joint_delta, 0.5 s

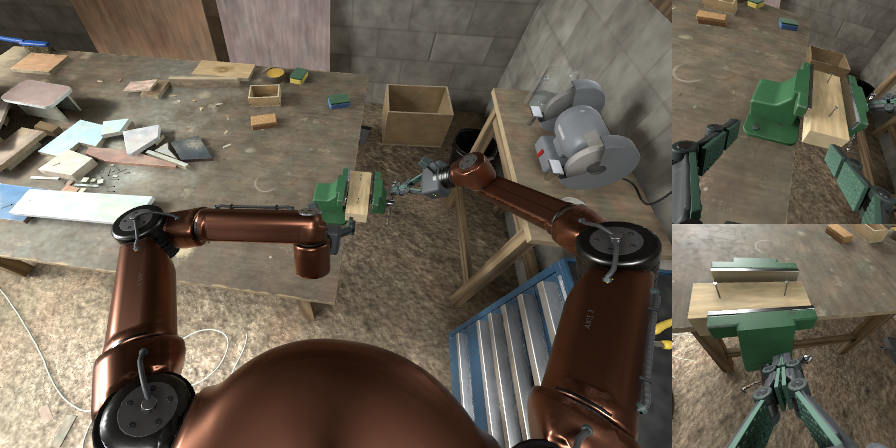R joints 89 52 -107 65 -18 38 -107, 772 -101 107, 24 65 -72, 95 -1 31, 0. L joints 69 50 -62 126 -153 91 84, 607 97 139, 79 0 -62, 0 -100 0, 115. Torso joints 314. Camera 139 10 860, 53 8 -84, 14 -99 0

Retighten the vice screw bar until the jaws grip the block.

R501500500500500500501501 L492559515532526480494500
